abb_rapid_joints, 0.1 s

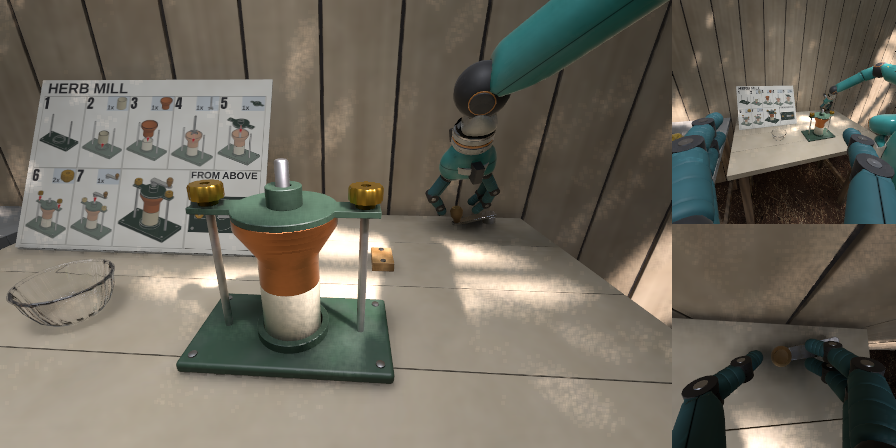R joints 102 73 -121 83 74 -47 159, 577 -498 41, 33 -36 -87, -44 -88 20, 46, tips 0 -32 146, 12 31 147, -12 31 147. L joints 13 44 82 117 -55 104 -109, 248 440 375, 68 -72 -11, -73 -69 0, 126, tips 0 75 145, 12 -74 147, -12 -74 147. Torso joints 468. Base. Head -26 23. Camera 191 -41 234, 83 -41 -39, -44 -90 0
T_ROB_R: MoveAbsJ [101.5,72.9,-120.6,83.2,74.1,-47.1,158.6], vmax, fine, tool0;
T_ROB_R: g_MoveTo 45.6;
T_ROB_R: Set_thumb [0.0,-32.0,145.7];
T_ROB_R: Set_index [11.5,30.9,146.5];
T_ROB_R: Set_middle [-11.5,30.7,146.7];
T_ROB_L: MoveAbsJ [12.9,44.2,82.4,116.7,-55.1,103.8,-109.2], vmax, fine, tool0;
T_ROB_L: g_MoveTo 126.1;
T_ROB_L: Set_thumb [0.0,75.1,145.4];
T_ROB_L: Set_index [11.5,-74.1,146.5];
T_ROB_L: Set_middle [-11.5,-74.1,146.5];
Set_torso [468.0];
Set_base [0.0,0.0,0.0];
Set_head [-26.2,22.8];

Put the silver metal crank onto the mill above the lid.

T_ROB_R: MoveAbsJ [100.2,72.2,-120.4,82.6,73.3,-46.2,159.5], vmax, fine, tool0;
T_ROB_R: g_MoveTo 45.7;
T_ROB_R: Set_thumb [0.0,-32.1,145.7];
T_ROB_R: Set_index [11.5,31.3,146.2];
T_ROB_R: Set_middle [-11.5,30.8,146.7];
Set_base [-0.3,-0.2,0.0];
Set_head [-26.1,22.8];
